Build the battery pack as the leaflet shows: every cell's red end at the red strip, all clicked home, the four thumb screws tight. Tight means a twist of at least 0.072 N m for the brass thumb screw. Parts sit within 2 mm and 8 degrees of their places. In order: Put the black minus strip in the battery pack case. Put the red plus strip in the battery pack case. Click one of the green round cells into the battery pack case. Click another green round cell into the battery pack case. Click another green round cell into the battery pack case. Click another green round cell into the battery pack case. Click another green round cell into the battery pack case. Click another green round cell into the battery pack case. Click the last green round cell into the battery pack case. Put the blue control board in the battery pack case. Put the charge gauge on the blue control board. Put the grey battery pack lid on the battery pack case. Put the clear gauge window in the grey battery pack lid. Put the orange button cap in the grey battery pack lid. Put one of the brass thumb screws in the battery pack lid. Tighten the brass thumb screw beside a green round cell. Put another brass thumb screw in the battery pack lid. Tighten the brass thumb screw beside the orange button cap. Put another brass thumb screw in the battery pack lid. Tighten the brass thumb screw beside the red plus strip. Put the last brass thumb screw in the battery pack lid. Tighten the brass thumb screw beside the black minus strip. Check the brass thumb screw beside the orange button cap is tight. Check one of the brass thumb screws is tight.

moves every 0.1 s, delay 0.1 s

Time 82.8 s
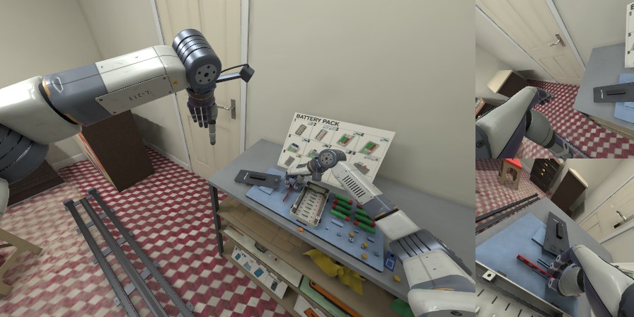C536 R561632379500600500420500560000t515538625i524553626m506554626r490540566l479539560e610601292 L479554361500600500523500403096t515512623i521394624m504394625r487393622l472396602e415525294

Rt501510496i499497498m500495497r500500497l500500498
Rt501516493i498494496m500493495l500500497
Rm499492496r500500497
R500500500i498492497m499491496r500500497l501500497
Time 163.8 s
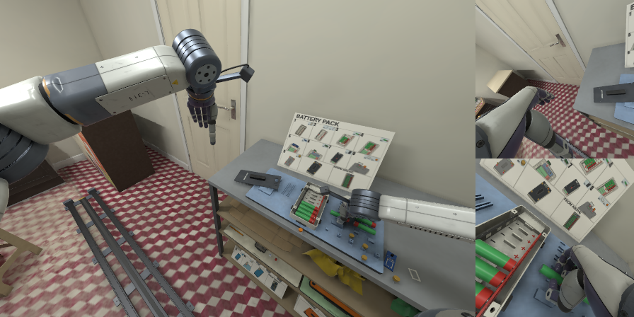C536 R600637343501600500560500580005t517531607i518560607m507543568r490540561l479540555e637555266 L479554361500600500523500403096t515512623i521394624m504394625r487393622l472396602e416525294

R502500502m500500497r500500497l500500498
R502499502m500500497l500500498
R502495502i501495498m500500497r500501498l500501498
R502490502500500500500
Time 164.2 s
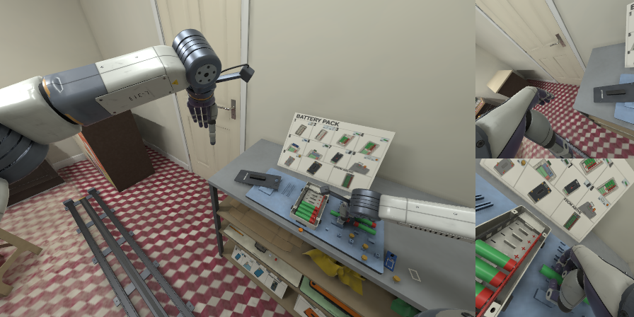C536 R600636343501600500560500580005t517531607i518560607m507543565r490540558l479540553e636555266 L479554361500600500523500403096t515512623i521394624m504394625r487393622l472396602e415525294

R501484501
R500479500m500501499r499501499l500501499
R496477502499500501500
R490479506498500502500
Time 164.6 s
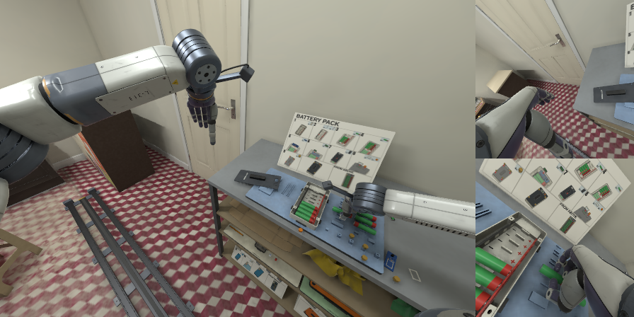C536 R600629343500600500560500580005t517532607i518560608m506544563r490541557l478542551e637552264 L479554361500600500523500403096t515512623i521394624m504394625r487393622l472396602e415525294

R481486513497500503500m500501499r500502499
R472494519495500503500
R464499524494500504500
R460501526493500505500
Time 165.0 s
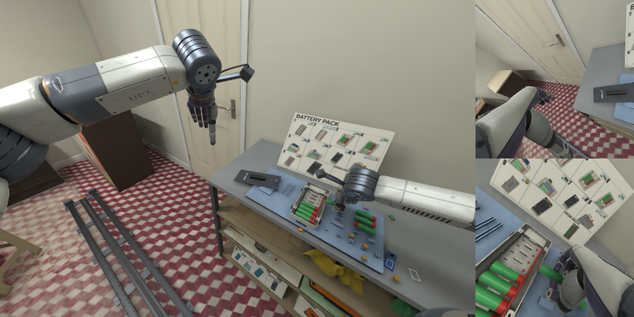C536 R590625349496600494560507580005t517532607i518560608m506545562r490543556l478542551e634561273 L479554361500600500523500403096t515512623i521394624m504394625r487393622l472396602e415525294

R463503524494500505500
R471507518495500504500
R481509512497500502500
R490509506498500501500
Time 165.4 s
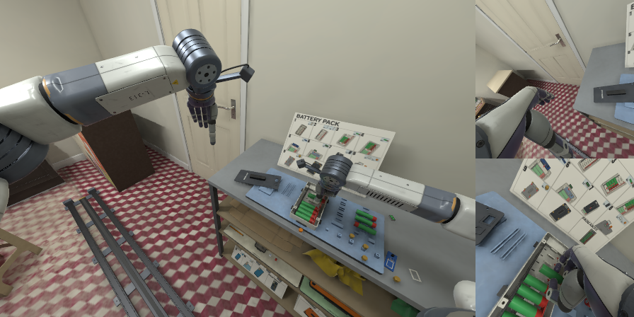C536 R578627357490599487560516579005t517532607i518560608m506545562r490543556l478542551e628571285 L479554361500600500523500403096t515512623i521394624m504394625r487393622l472396602e416525293

R496507503
R499505501
hold
hold
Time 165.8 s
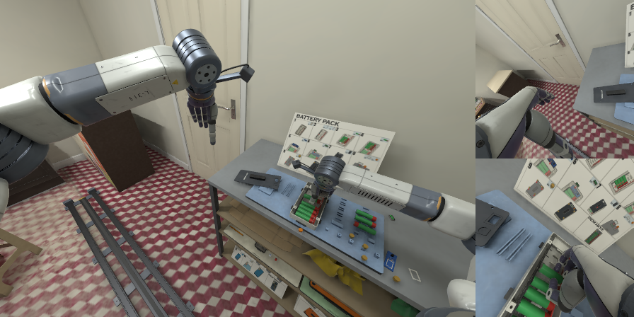C536 R576629357490599486559517579005t517532607i518560608m506545562r490543556l478542551e627573286 L479554361500600500523500403096t515512623i521394624m504394625r487393622l472396602e415525294

hold
Rt501505497i501494496
hold
hold
R501501499
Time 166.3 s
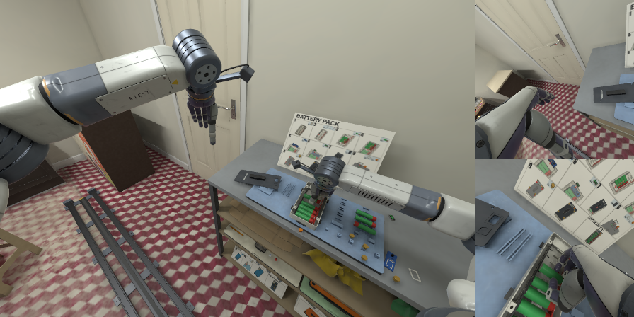C536 R576629357490599486559517579006t518532607i518560607m506545562r490543556l478542551e627573286 L479554361500600500523500403096t515512623i521394624m504394625r487393622l472396602e415525294

R501502499500500501500
R501504499501500501500
R501506499
R501507499
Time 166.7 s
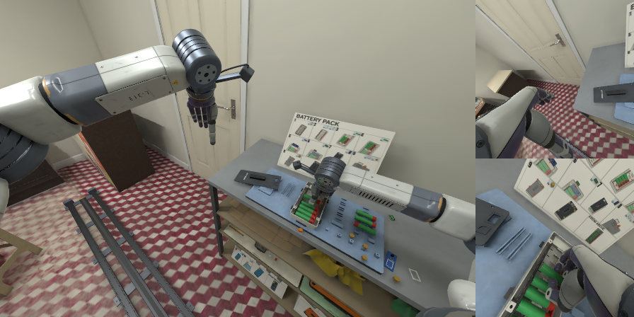C536 R577631357489599487559517579006t518532607i518560607m506545562r490543556l478542551e627573285 L479554361500600500523500403096t515512623i521394624m504394625r487393622l472396602e415525294

R501506499
R500505500
R500504500
R500503500
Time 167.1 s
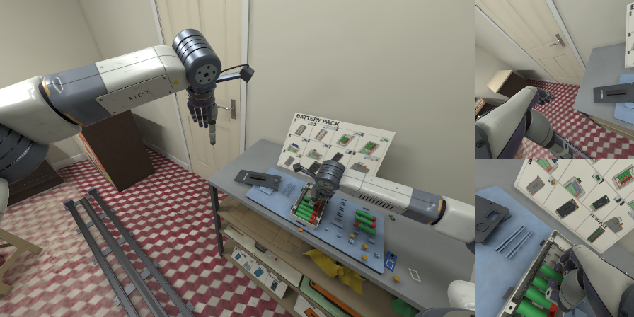C536 R577633357489599487559517579006t518532607i518560607m506545562r490543556l478542551e627573285 L479554361500600500523500403096t515512623i521394624m504394625r487393622l472396602e415525294

R500502500
hold
hold
R500501500500500501500
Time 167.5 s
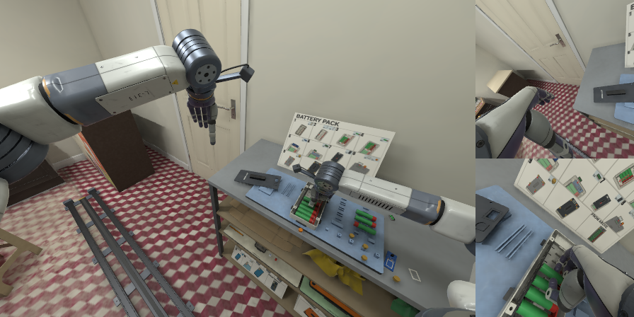C536 R577633357489599487559517579006t518532607i518560607m506545562r490543556l478542551e627573285 L479554361500600500523500403096t515512623i521394624m504394625r487393622l472396602e415525294

Rt500502499i501497498
Rt500500501i500499500
Rt500498500i500502500
Rt500497500
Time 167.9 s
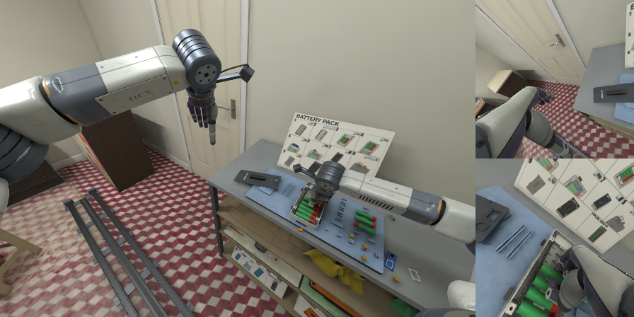C536 R577633357488598487559518579006t518532607i518561607m506545562r490543556l478542551e627573285 L479554361500600500523500403096t515512623i521394624m504394625r487393622l472396602e415525294

hold
hold
hold
R499498500
R500495500t500498501
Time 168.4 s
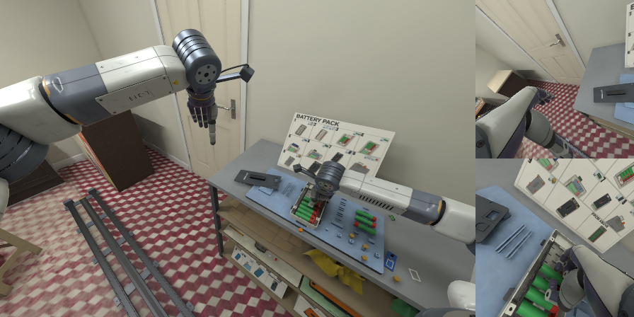C536 R577633357488598487559518579008t518530606i518562607m506545562r490543556l478542551e627573285 L479554361500600500523500403096t515512623i521394624m504394625r487393622l472396602e415525294

R500491501
R503492503500500499500t499500500i500501500m500499505r500499502l500500502
R505496507m500499506r500498506l501498505
R505502507499500499500m500500506r500499504l500499503
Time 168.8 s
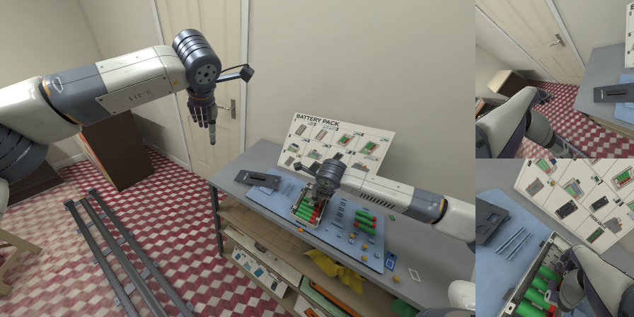C536 R578631358489599487559517579009t518529607i518563607m506544566r490542559l478541553e627573286 L479554361500600500523500403096t515512623i521394624m504394625r487393622l472396602e415525294

R503506505t500501500m500500506l501498505
R501508502i499501501m500499505r500498503
R501509501m500499504r500498504
R500509501l500500502
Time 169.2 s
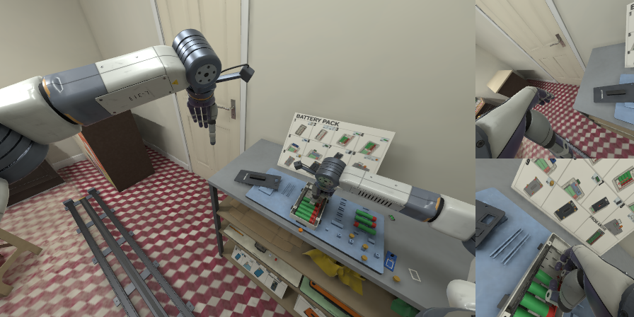C536 R579632360490598486559517579008t517531605i518564608m506543573r490540562l479539558e627574286 L479554361500600500523500403096t515512623i521394624m504394625r487393622l472396602e415525294

R500508500r500500502
Rt501499502r500501501
R500506500t501498502
Rt501498503
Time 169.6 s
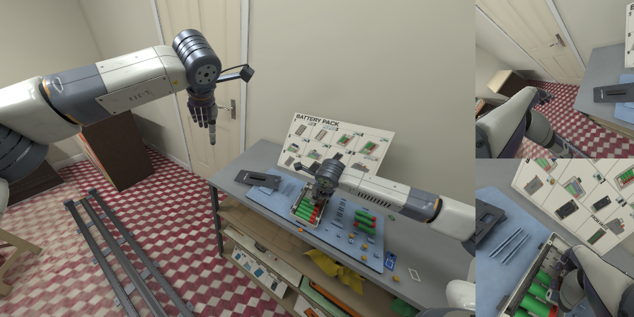C536 R579633360489598486559517579008t517531605i517564608m506543574r490540565l479539559e627574286 L479554361500600500523500403096t515512623i521394624m504394625r487393622l472396602e416525294

hold
Rt501497503
hold
Rt501497504
Rt502497504
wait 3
R499505499
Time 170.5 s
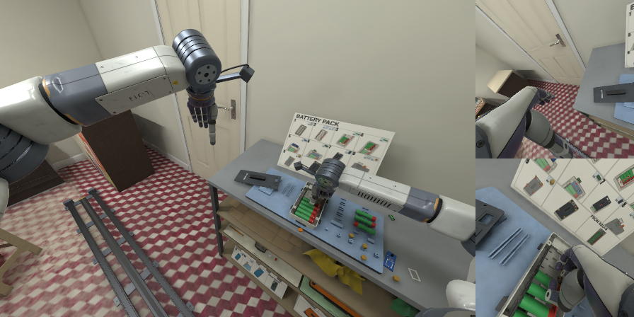C536 R579633360489598486559517579008t518530606i517564608m506543574r490540565l479539559e627574286 L479554361500600500523500403096t515512623i521394624m504394625r487393622l472396602e415525294

R499503499t501497504
R500498499
R503493498
R508486495
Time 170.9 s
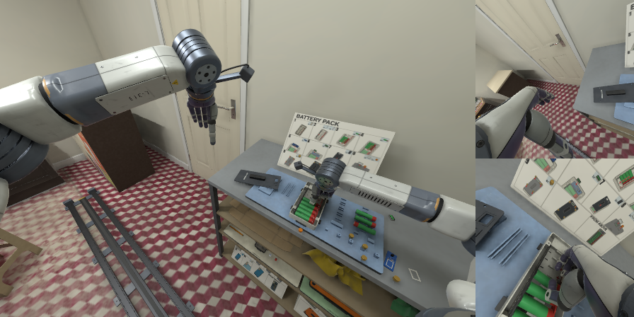C536 R579632359489598486559518579010t519528609i517564608m506543574r490540565l479539559e627573286 L479554361500600500523500403096t515512623i521394624m504394625r487393622l472396602e415525293

R516482493499500501500t499500499
R528485489t499502497r500500501
R538491485498500502500
R547496482497500502500
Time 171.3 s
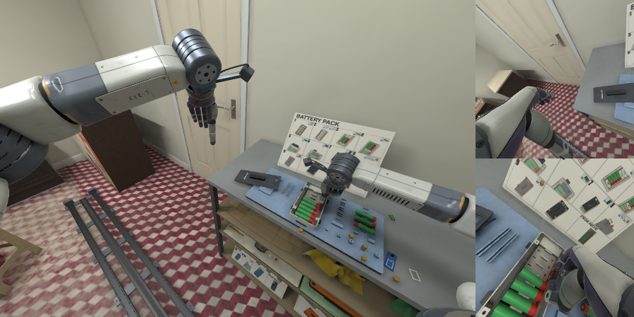C536 R589626356488598484559519578009t518529607i517564608m506543574r490540566l479539559e632566278 L479554361500600500523500403096t515512623i521394624m504394625r487393622l472396602e415525294

R553499480496500503500
R556500478496500503500
R556500478496500503500
R555501478497500503500e505473469
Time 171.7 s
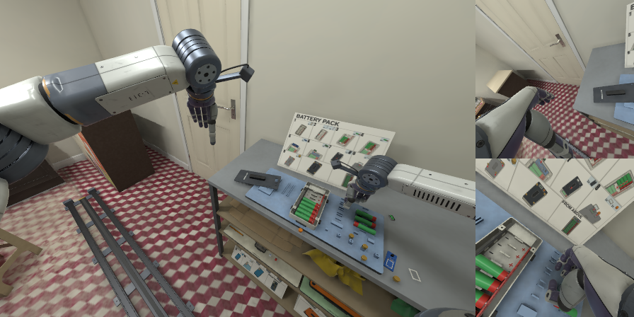C536 R612626346484596478558527577009t518529607i517564608m506543574r490540566l479539559e637552264 L479554361500600500523500403096t515512623i521394624m504394625r487393622l472396602e415525294

R551503480497500502500e503479474
R541507484498501502500e501485483
R530511489498500501500
R517513494
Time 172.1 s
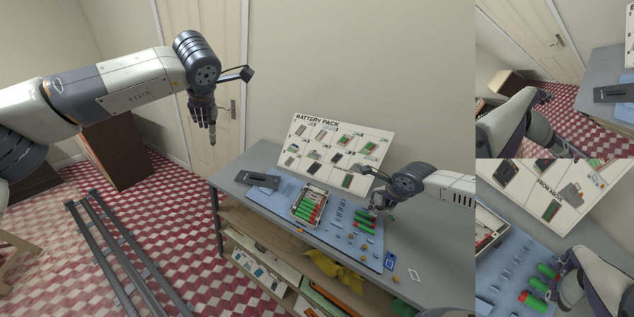C536 R626629341482595476558530576009t518529607i517564608m506543574r490540566l479539559e637545257 L479554361500600500523500403096t515512623i521394624m504394625r487393622l472396602e415525294

R507511497499500500500
R502507499
R500504500
hold
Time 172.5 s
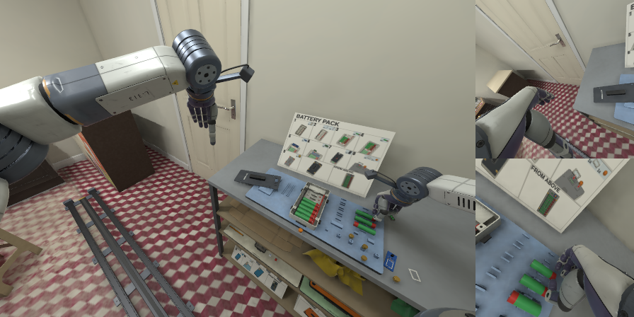C536 R628632340481595475558531576009t518529607i517564608m506543574r490540566l479539559e637545257 L479554361500600500523500403096t515512623i521394624m504394625r487393622l472396602e415525294

hold
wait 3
R500499500
R500497500
R498492500501500500500
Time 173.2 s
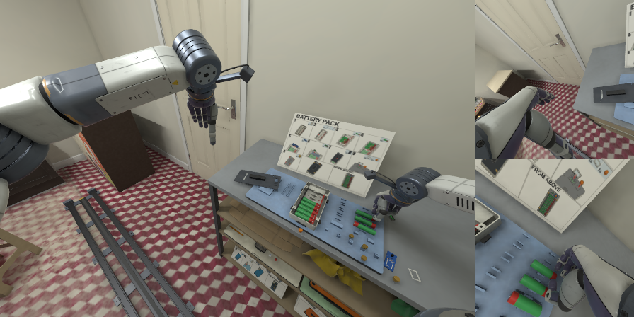C536 R628631340482595475558531576009t518529607i517564608m506543574r490540566l479539559e637545257 L479554361500600500523500403096t515512623i521394624m504394625r487393622l472396602e415525294

R495488500501500499500
R487485500503500498500
R478486500505500497500
R466490499507500495500
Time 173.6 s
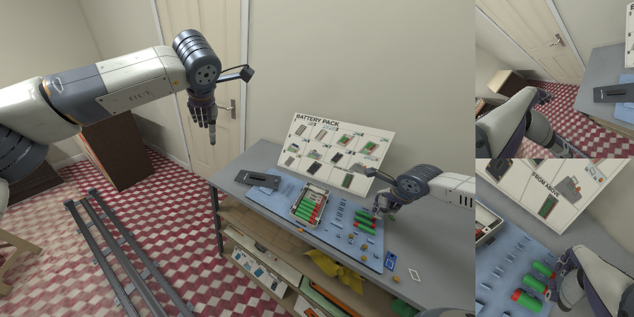C536 R625627340483596478558528577009t518529607i517564608m506543574r490540566l479539559e637543255 L479554361500600500523500403096t515512623i521394624m504394625r487393622l472396602e415525294

R457495499509500493500
R450498499510500492500
R448500499510500492500
R455501499509500493500
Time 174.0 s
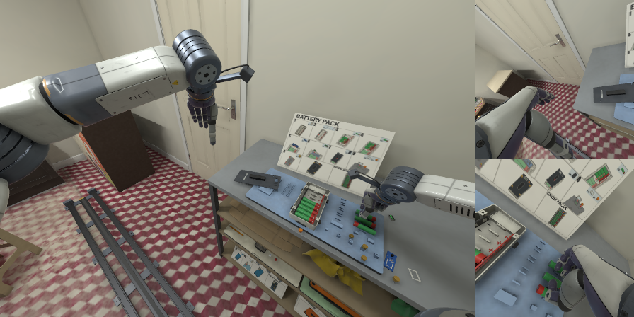C536 R606625340494599491560511579009t518529607i517564608m506543574r490540566l479539559e637546258 L479554361500600500523500403096t515512623i521394624m504394625r487393622l472396602e415525294

R463502499507500495500
R475502500505500497500
R484502500503500498500
R492502500502500499500
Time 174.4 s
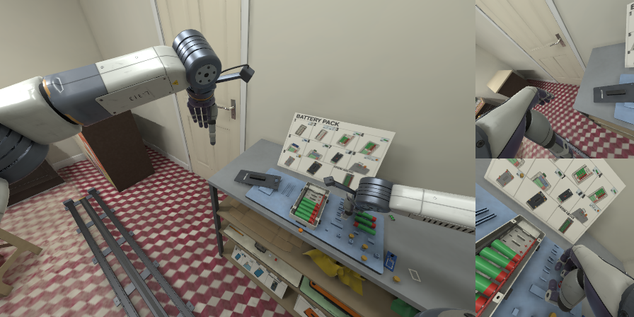C536 R596626340499600499561501580009t518529607i517564608m506543574r490540566l479539559e637552264 L479554361500600500523500403096t515512623i521394624m504394625r487393622l472396602e415525294

hold
hold
R500501500
hold
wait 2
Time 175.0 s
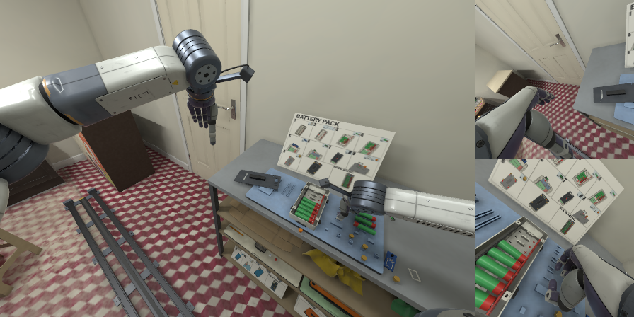C536 R594626340500600500561500580009t518529607i517564608m506543574r490540566l479539559e637552264 L479554361500600500523500403096t515512623i521394624m504394625r487393622l472396602e415525294

R499499500
R497498501
R494498504499500501500
R490499508497500502500
R485499512496500503500
